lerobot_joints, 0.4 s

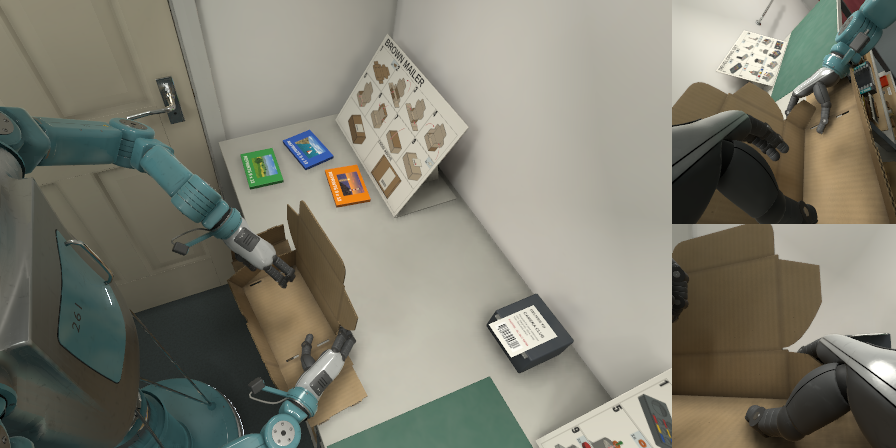R joints 6 8 -11 75 109 -29 -58, 494 -80 875, 32 81 -50, 88 -5 47, 54, tips 31 19 123, 20 90 125, 4 85 126. L joints 43 36 -63 122 30 -65 20, 418 54 977, 20 1 -98, -62 78 -11, 67, tips 15 -6 125, 21 -88 126, 4 -88 125. Torso joints 401. Base. Camera 355 -442 1781, 24 56 -79, 93 -37 2
{"right_j1.pos": 6.5, "right_j2.pos": 8.0, "right_j3.pos": -11.4, "right_j4.pos": 75.5, "right_j5.pos": 108.5, "right_j6.pos": -29.2, "right_j7.pos": -57.8, "right_grip.pos": 56, "right_thumb_x.pos": 31.0, "right_thumb_y.pos": 18.7, "right_thumb_z.pos": 123.2, "right_index_x.pos": 20.4, "right_index_y.pos": 89.7, "right_index_z.pos": 124.9, "right_middle_x.pos": 4.2, "right_middle_y.pos": 85.4, "right_middle_z.pos": 125.5, "left_j1.pos": 43.5, "left_j2.pos": 35.9, "left_j3.pos": -63.1, "left_j4.pos": 121.7, "left_j5.pos": 29.6, "left_j6.pos": -65.2, "left_j7.pos": 20.1, "left_grip.pos": 70, "left_thumb_x.pos": 15.4, "left_thumb_y.pos": -5.5, "left_thumb_z.pos": 124.5, "left_index_x.pos": 21.2, "left_index_y.pos": -87.7, "left_index_z.pos": 125.6, "left_middle_x.pos": 3.9, "left_middle_y.pos": -88.0, "left_middle_z.pos": 125.3, "t1.pos": 400.8, "forward.pos": 0.0, "left.pos": 0.0, "turn_left.pos": 0.0}

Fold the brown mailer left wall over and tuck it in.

{"right_j1.pos": 6.4, "right_j2.pos": 6.2, "right_j3.pos": -10.2, "right_j4.pos": 73.0, "right_j5.pos": 109.0, "right_j6.pos": -30.3, "right_j7.pos": -62.7, "right_grip.pos": 66, "right_thumb_x.pos": 14.8, "right_thumb_y.pos": 7.5, "right_thumb_z.pos": 124.4, "right_index_x.pos": 21.0, "right_index_y.pos": 86.5, "right_index_z.pos": 125.3, "right_middle_x.pos": 4.2, "right_middle_y.pos": 85.2, "right_middle_z.pos": 125.5, "left_j1.pos": 41.1, "left_j2.pos": 39.2, "left_j3.pos": -56.5, "left_j4.pos": 127.5, "left_j5.pos": 32.9, "left_j6.pos": -70.3, "left_j7.pos": 31.2, "left_grip.pos": 70, "left_thumb_x.pos": 14.6, "left_thumb_y.pos": -5.5, "left_thumb_z.pos": 124.8, "left_index_x.pos": 21.5, "left_index_y.pos": -88.4, "left_index_z.pos": 125.7, "left_middle_x.pos": 3.9, "left_middle_y.pos": -87.8, "left_middle_z.pos": 125.3, "t1.pos": 399.9, "forward.pos": 0.1, "left.pos": 0.1, "turn_left.pos": 0.0}
